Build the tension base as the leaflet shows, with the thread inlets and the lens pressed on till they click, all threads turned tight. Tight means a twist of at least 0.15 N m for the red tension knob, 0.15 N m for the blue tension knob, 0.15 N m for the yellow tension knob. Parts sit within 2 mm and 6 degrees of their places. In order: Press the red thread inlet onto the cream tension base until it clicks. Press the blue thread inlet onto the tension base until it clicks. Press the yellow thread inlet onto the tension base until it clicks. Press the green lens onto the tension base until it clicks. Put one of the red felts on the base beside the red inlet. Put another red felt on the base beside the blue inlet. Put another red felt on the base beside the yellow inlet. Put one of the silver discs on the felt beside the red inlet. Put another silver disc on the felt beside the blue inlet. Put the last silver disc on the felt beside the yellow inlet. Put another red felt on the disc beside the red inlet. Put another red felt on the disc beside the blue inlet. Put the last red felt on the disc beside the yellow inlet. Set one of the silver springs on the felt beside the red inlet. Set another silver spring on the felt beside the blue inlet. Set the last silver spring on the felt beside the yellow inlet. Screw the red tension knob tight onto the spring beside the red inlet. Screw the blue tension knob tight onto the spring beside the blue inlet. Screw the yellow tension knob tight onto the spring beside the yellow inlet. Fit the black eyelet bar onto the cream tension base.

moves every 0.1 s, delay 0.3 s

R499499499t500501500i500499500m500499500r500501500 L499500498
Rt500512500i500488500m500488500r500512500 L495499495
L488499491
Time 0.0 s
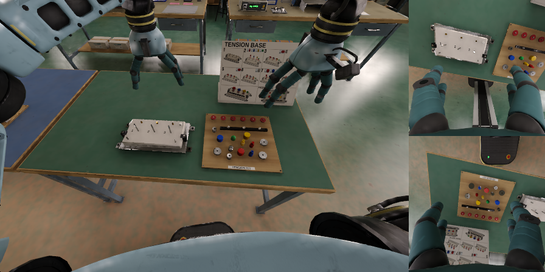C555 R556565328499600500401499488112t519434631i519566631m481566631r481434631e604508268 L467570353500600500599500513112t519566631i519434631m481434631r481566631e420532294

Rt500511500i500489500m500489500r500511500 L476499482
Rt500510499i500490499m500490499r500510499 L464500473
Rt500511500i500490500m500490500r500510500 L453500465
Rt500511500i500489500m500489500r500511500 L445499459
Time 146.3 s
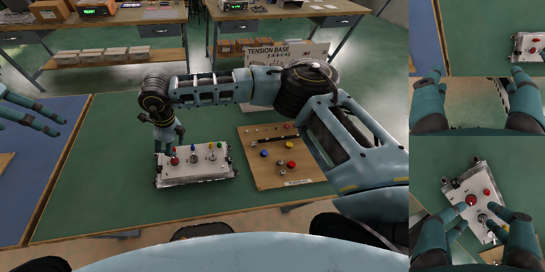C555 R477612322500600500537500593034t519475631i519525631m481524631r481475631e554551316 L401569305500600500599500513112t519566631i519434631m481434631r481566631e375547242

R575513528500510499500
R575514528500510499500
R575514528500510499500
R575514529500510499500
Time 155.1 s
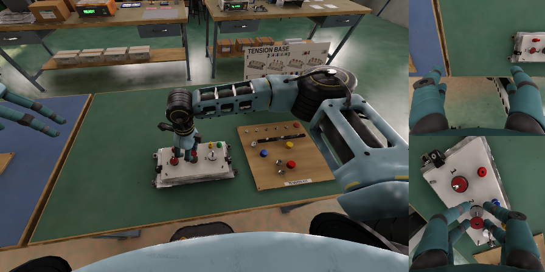C555 R486623321500600500533500595019t519482631i519518631m481519631r481481631e562555316 L401568305500600500599500513112t519566631i519434631m481434631r481566631e374547242

R501509499
hold
Rr500511496
hold
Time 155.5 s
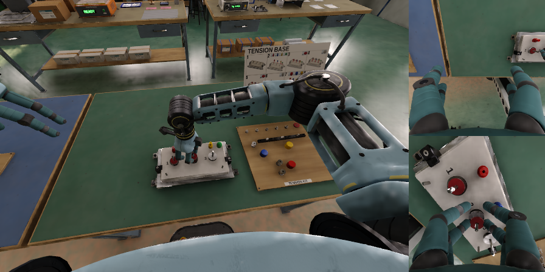C555 R486628321500600500533500595019t519482631i519518631m481519631r481481631e561558316 L401568305500600500599500513112t519566631i519434631m481434631r481566631e374547242

Rm500489497
Rt500493500i500506500m500495498r500505497
R501498499i500507500m500498498r500502497
R501496499t500494500m500499498r500501498
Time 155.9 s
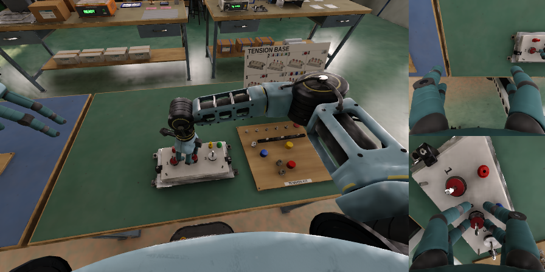C555 R486629320500600500533500595019t519482631i519518631m481519631r481481631e561558316 L401568305500600500599500513112t519566631i519434631m481434631r481566631e374547242

Rm500499499r500501499
Rm500500499r500500499
R502499499m500501500r500499500
Rm500502500r500498500
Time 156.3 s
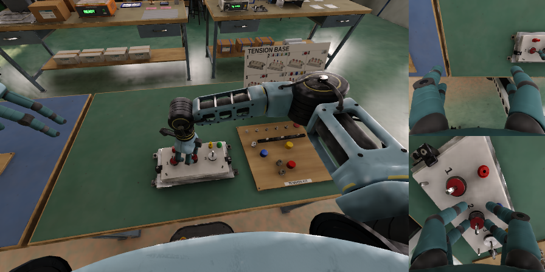C555 R486629320500600500533500595031t519476631i519524631m481520630r481480630e561558316 L401568305500600500599500513112t519566631i519434631m481434631r481566631e374547242

Rm500502500r500498501
Rm500503501r500496501
Rm500503501
Rm500503501r500497501
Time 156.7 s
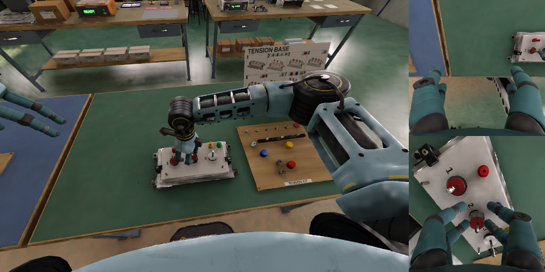C555 R486628320500600500533500595033t519475631i519525631m481521630r481479629e562558316 L401568305500600500599500513112t519566631i519434631m481434631r481566631e374547242

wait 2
R501489499
R501477499
R506459501500501500500
R514450504500503500500
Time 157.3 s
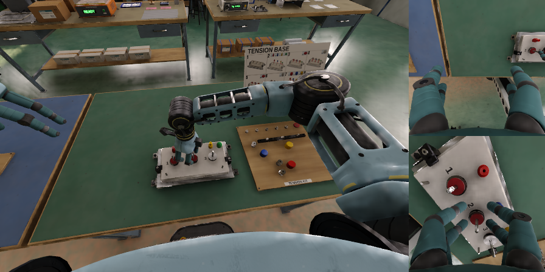C555 R486628320500600500533500595033t519475631i519525631m481525631r481475631e562558316 L401568305500600500599500513112t519566631i519434631m481434631r481566631e374547242

R536459511500509500500
R558477519500514500500
R574494524500518500500
R580504526500519500500e564498478
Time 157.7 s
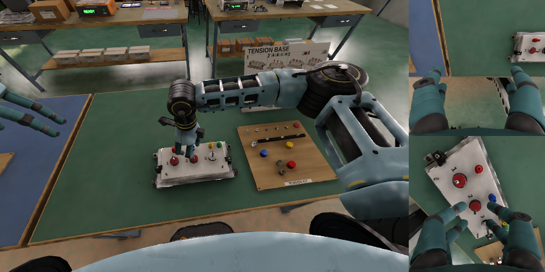C555 R489614321500600500535500594033t519475631i519525631m481525631r481475631e565552316 L401568305500600500599500513112t519566631i519434631m481434631r481566631e374547242

R581510526499520499500
R580512525499520499500
R580514525500520499500
R580514525500520499500
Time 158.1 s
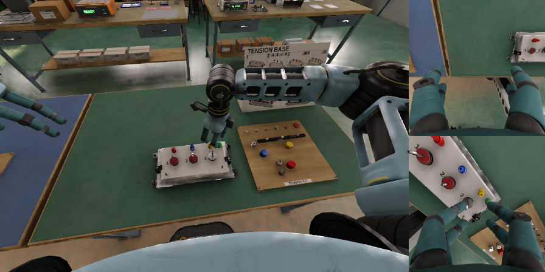C555 R514612330499600500554500584033t519475631i519525631m481525631r481475631e585550310 L401568305500600500599500513112t519566631i519434631m481434631r481566631e374547242

R580515526500520499500
R580515525500519499500
R580515525500519499500
R581514526500520499500e520503476
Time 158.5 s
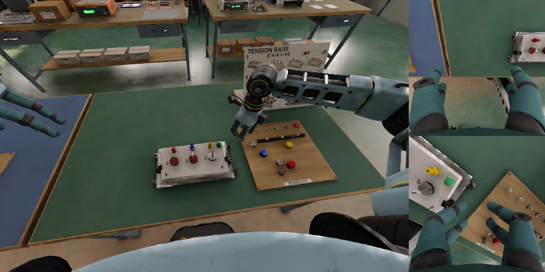C555 R541617339499600500572501569033t519475631i519525631m481525631r481475631e604552299 L401568305500600500599500513112t519566631i519434631m481434631r481566631e374547242

R581515526501520499500e515501481
R580515526501520499500
R580516525501519499500
R579517525500519499500
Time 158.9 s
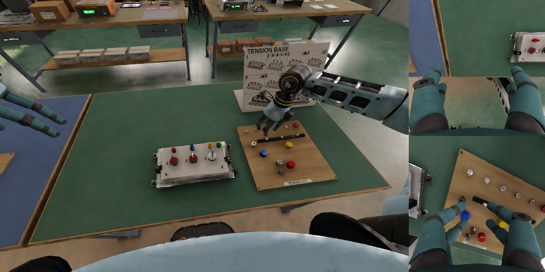C555 R569622349499600499586501550033t519475631i519525631m481525631r481475631e614555288 L401568305500600500599500513112t519566631i519434631m481434631r481566631e374547242

R576518524501518498500
R568519521501517498500
R552519515501513498500
R535517510501508499500
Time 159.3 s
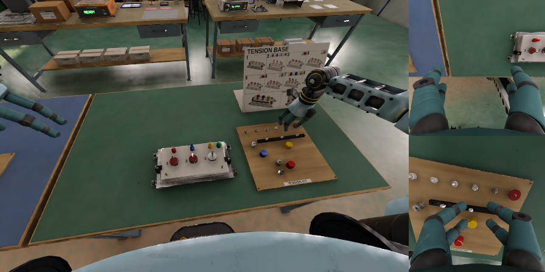C555 R596628358499600499596502529033t519475631i519525631m481525631r481475631e616556285 L401569305500600500599500513112t519566631i519434631m481434631r481566631e374547242

R519511505501504499500
hold
hold
hold
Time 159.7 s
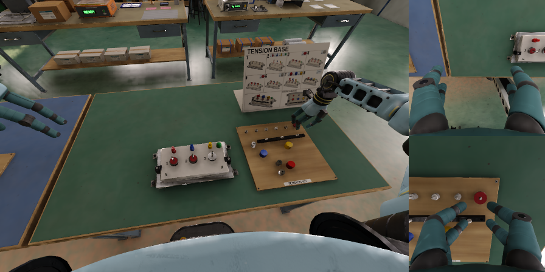C555 R613634363499600499599501515033t519475631i519525631m481525631r481475631e613559288 L401569305500600500599500513112t519566631i519434631m481434631r481566631e373547242

hold
R500500499
hold
R499500499
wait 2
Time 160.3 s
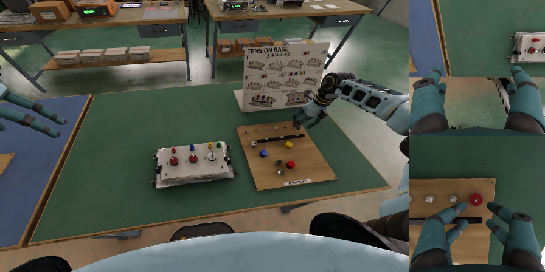C555 R614635363500600500599500514033t519475631i519525631m481525631r481475631e613559289 L401569305500600500599500513112t519566631i519434631m481434631r481566631e374547242

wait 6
R499506499
R499513499
R499518499
R499518499
R500512499
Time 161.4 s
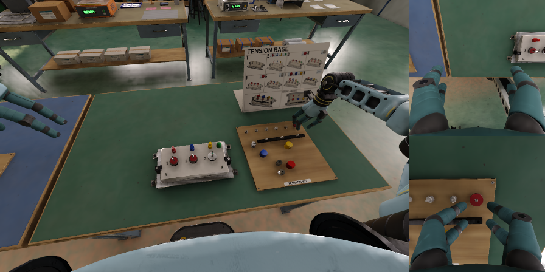C555 R614635364500600500599500514033t519475631i519525631m481525631r481475631e613560289 L401569305500600500599500513112t519566631i519434631m481434631r481566631e374547242

hold
hold
hold
hold
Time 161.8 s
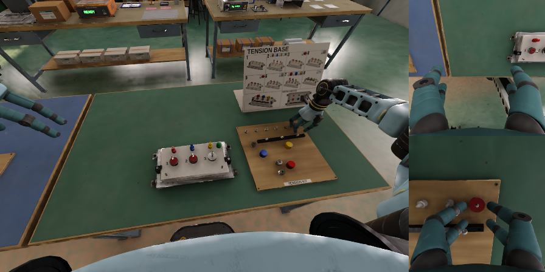C555 R614642363500600500599500514033t519475631i519525631m481525631r481475631e611562290 L401569305500600500599500513112t519566631i519434631m481434631r481566631e374547242

hold
hold
R499498499
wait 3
Rt500505500i500496500m500495500r500505500
hold
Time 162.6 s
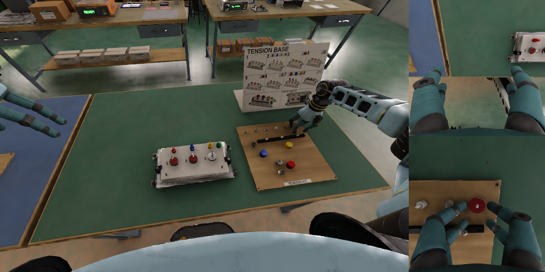C555 R614642364500600500599500514033t519475631i519525631m481525631r481475631e611562291 L401569305500600500599500513112t519566631i519434631m481434631r481566631e374547242

Rt500505500i500496500m500495500
Rt500503500i500496500m500496500r500504500
Rt500503499i500497499m500496499r500503499
Rt500506498i500492498m500492498r500507498
R500498499i500490497m500492497r500508497
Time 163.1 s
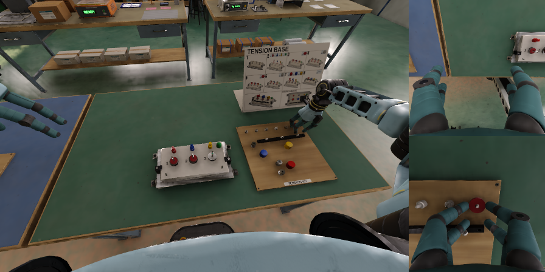C555 R614642364500600500599500514026t519479631i519522631m481521631r481479631e611562291 L401569305500600500599500513112t519566631i519434631m481434631r481566631e374547242

R499489498t500507498i500489497m500492497r500508498
R495479496i500489497
R479470489500501500500t500506499i500491498m500499500r500501500
R459467481500503500500t500503499i500494498m500503501r500497501
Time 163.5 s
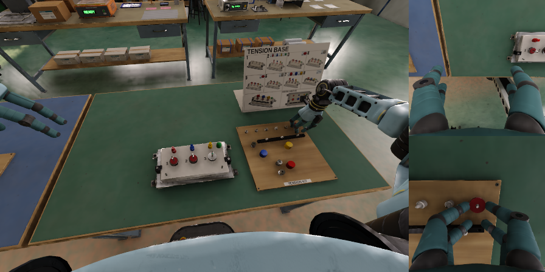C555 R614642364500600500599500514024t519481631i519521631m481514630r481485629e611562291 L401569305500600500599500513112t519566631i519434631m481434631r481566631e374547242

R441470473500504500500t500504499i500493498r500497501e513485484
R431475468499504500500m500502501
R426480465499504500500t500505499i500492498m500499500r500501500
R424484464499504501500t500506498i500490497m500497499r500502499
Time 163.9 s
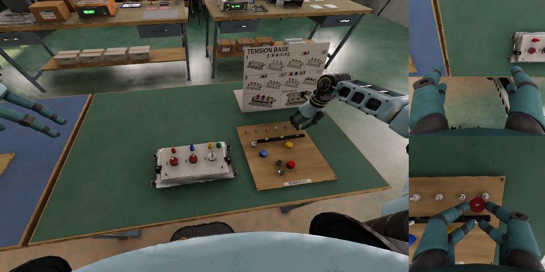C555 R607633361500600500599500513023t519481631i519521631m481511628r481489628e615558286 L401569305500600500599500513112t519566631i519434631m481434631r481566631e373547242

R423486464499504501500t500507498i500489497r500503499
R423486464499504501500t500506498i500490497
R423486464499504501500i500491497m500499500r500501500
R423486464499504501500t500505499i500492498m500501501r500499501e480495528
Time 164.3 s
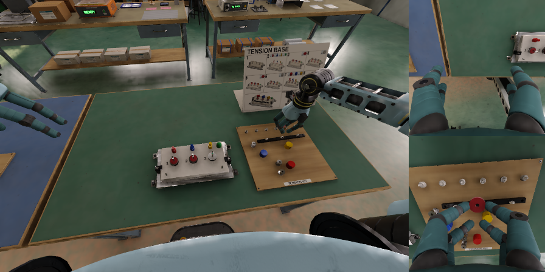C555 R582625350501600501600499508023t519481631i519521631m481512629r481488629e617555283 L401569305500600500599500513112t519566631i519434631m481434631r481566631e374547242

R423487464499504501500m500502501r500498501e473494532
R423487464499504501500t500504499i500493498r500498501e468493535
R423489464499505501500i500494499m500503501r500497501e458494539
R423491464499505501500t500503499i500495499m500504501r500496501
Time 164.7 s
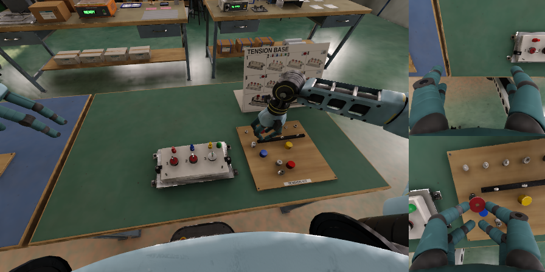C555 R555621338501600501600499503023t519482631i519521631m481510628r481489628e613554289 L401569305500600500599500513112t519566631i519434631m481434631r481566631e374547242

R426496465499504501500t500502499i500496499
R433502468499503501500m500503501r500497501
R451510476500503501500t500503499i500493498m500499500r500500499
R470515485t500506499i500490497m500496499r500504499
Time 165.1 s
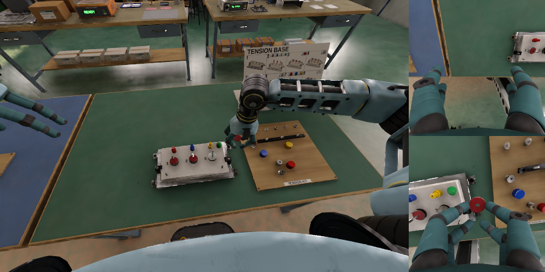C555 R528617326501600500600499497024t519481631i519521631m481513629r481486630e600552302 L401569305500600500599500513112t519566631i519434631m481434631r481566631e374547242

R487513492t500507498i500489496m500494498r500506498
hold
R500502498t500504499i500493498m500501500r500499500
Ri500495499m500503501r500497501
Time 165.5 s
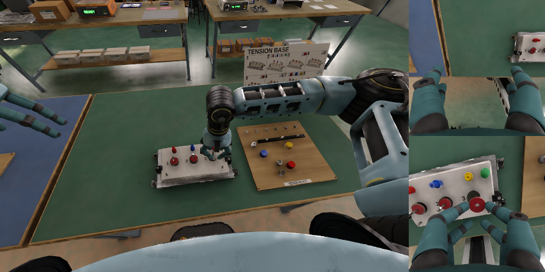C555 R510619318501600500600499494023t519481631i519521631m481514630r481485629e585553311 L401569305500600500599500513112t519566631i519434631m481434631r481566631e374547242

hold
hold
hold
hold
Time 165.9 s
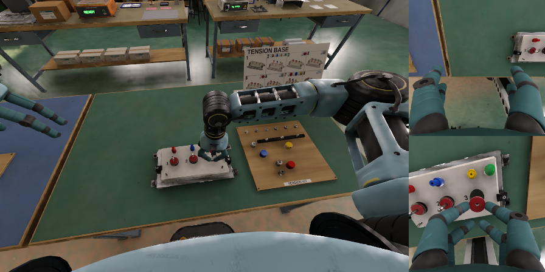C555 R508621317500600500600500493023t519481631i519520631m481511629r481488629e584555311 L401569305500600500599500512112t519566631i519434631m481434631r481566631e374547242

hold
hold
R502500499
hold
Rt500503499m500501500r500499500
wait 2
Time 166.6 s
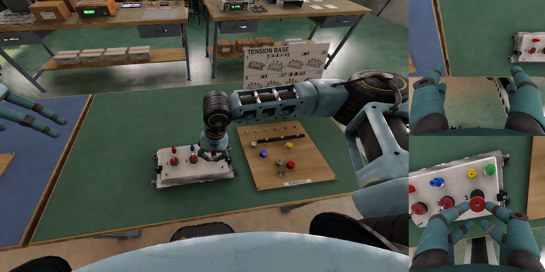C555 R508621317500600500600500493023t519481631i519521631m481513629r481486630e584555311 L401569305500600500599500513112t519566631i519434631m481434631r481566631e374547242

R501500499i500493498
R501502498
R500503498
R500505498t500504499
R500506499
R501508499
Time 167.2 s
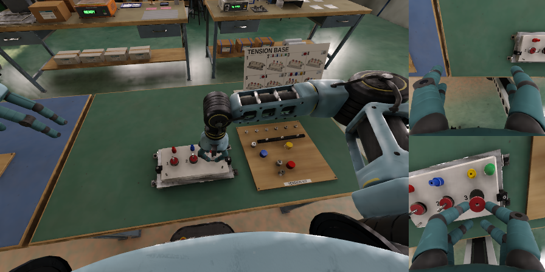C555 R508622316500600500600500493023t519481631i519521631m481514629r481485630e584555311 L401569305500600500599500513112t519566631i519434631m481434631r481566631e374547242

R501511499
R501514499
R501516499
R501515499
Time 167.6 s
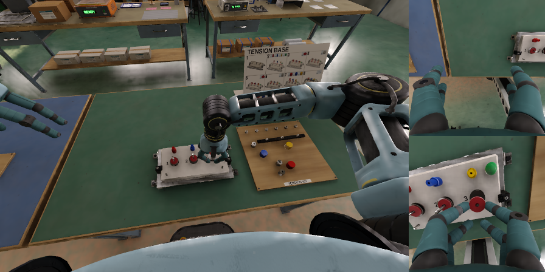C555 R508624316500600500600500493023t519481631i519521631m481514629r481485630e584556311 L401569305500600500599500513112t519566631i519434631m481434631r481566631e374547242

R501510499
hold
hold
hold
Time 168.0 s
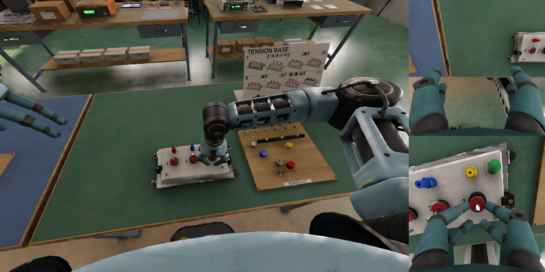C555 R508630316500600500600500493023t519481631i519521631m481514629r481485630e583558311 L401569305500600500599500513112t519566631i519434631m481434631r481566631e374547242

R501498499t500503500i500495499
R501496499t500501500i500498500
Rt500499500i500501500m500501500r500499500
Rt500497500i500503500m500504500r500496500
Rt500495499i500505499m500506500r500494500
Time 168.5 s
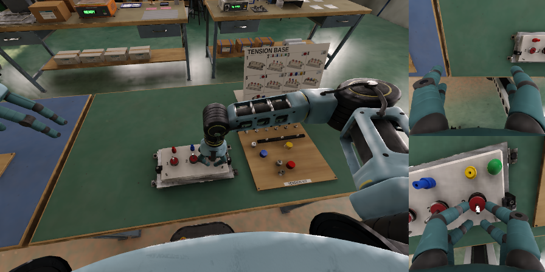C555 R508630316500600500600500494023t519481631i519521631m481514629r481485630e583559311 L401569305500600500599500513112t519566631i519434631m481434631r481566631e374547242

Rt500495500i500505500m500508501r500493501
Ri500502500m500507501r500494501
R501498499m500506501r500495501
R501491499i500499500
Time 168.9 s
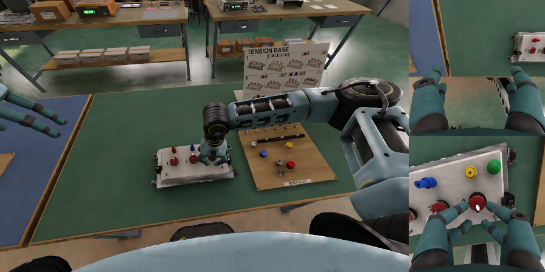C555 R508629316500600500600500493029t519478631i519523631m481517630r481482630e583558311 L401569305500600500599500513112t519566631i519434631m481434631r481566631e374547242

R502481500
R505467502500501500500e506483499
R511459504499503500500e512479495
R529471512500509500500
